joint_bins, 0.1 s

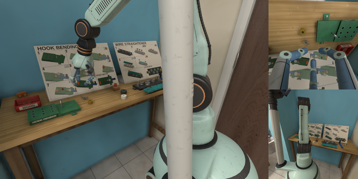R joints -16 3 116 -6 32 -27, 443 125 118, 32 8 -94, 64 72 28, 36, tips 0 -26 146, 22 13 146, -22 13 147. Torso joints 200. Base. Camera -162 439 364, 59 -70 -41, -76 -65 2

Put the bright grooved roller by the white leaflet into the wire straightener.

140 121 136 133 128 114 64 128 128 128 128 128 128 128 128 128 128 128 128 128
